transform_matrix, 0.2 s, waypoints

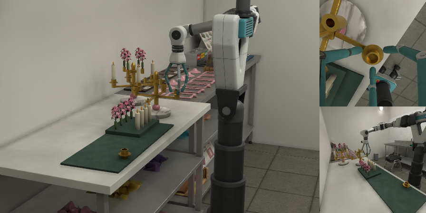R 420 -513 141, 0 0 -100, -100 0 0, 51, tips 0 -31 199, 27 16 199, -28 16 200. Base. Camera -466 1800 728, 38 -89 -26, -92 -39 0
matrix: -0.003 -1.000 0.004 0.420 -1.000 0.003 -0.003 -0.513 0.003 -0.004 -1.000 0.141; gripper: 0.051; thumb: 0.000 -0.031 0.199; index: 0.027 0.016 0.199; middle: -0.028 0.016 0.200
base: 0.000 0.000 0.000

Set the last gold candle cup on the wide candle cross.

matrix: -0.003 -1.000 0.004 0.420 -1.000 0.003 -0.003 -0.512 0.003 -0.004 -1.000 0.144; middle: -0.027 0.016 0.200
